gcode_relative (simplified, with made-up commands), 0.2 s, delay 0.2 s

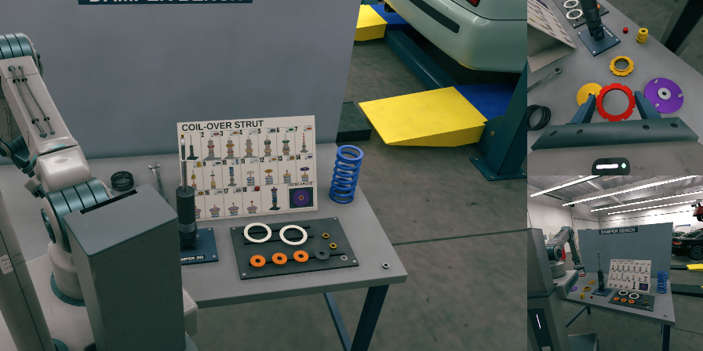R 457 -85 120, -58 -39 -71, -55 83 0, 70. Base. Camera -647 177 1053, 60 -51 -62, -61 -79 6

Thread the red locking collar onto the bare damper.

G91 G1 X-27.4 Y-19.1 Z34.4 A0.0 B0.0 C0.0 S63.8
